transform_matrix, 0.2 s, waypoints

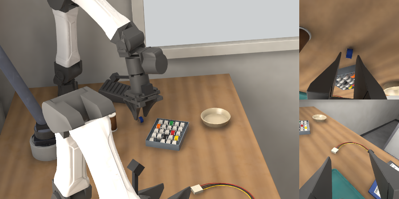R 289 -380 127, 77 59 -23, 63 -69 35, 75. L 277 84 27, 9 -24 -97, 92 39 -1, 31. Camera 144 -1192 859, 11 85 -52, 99 -16 -5
right matrix: -0.047 0.632 0.773 0.289 0.417 -0.691 0.590 -0.380 0.908 0.350 -0.232 0.127; gripper: 0.075
left matrix: -0.375 0.922 0.093 0.277 0.891 0.386 -0.240 0.084 -0.258 -0.007 -0.966 0.027; gripper: 0.031

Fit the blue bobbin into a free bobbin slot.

right matrix: -0.046 0.632 0.773 0.289 0.417 -0.691 0.590 -0.380 0.908 0.350 -0.232 0.127
left matrix: -0.375 0.922 0.092 0.277 0.891 0.386 -0.240 0.085 -0.257 -0.009 -0.966 0.026
